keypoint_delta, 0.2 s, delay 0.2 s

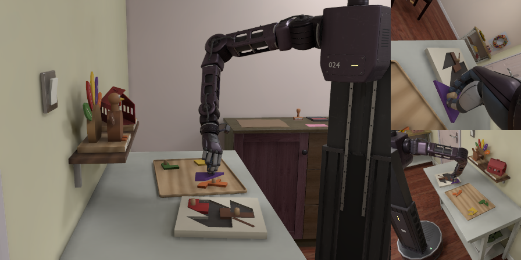R 50 394 1247, -22 97 -8, 31 0 -95, 10, tips 13 25 104, 20 48 105, 6 48 105, -8 34 53, -18 33 48. Base. Camera 489, 0 21 98, 100 0 0

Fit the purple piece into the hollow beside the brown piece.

R510500468505501465524501488t500502499i500499500m500500500r500500500l500500500 B500500500
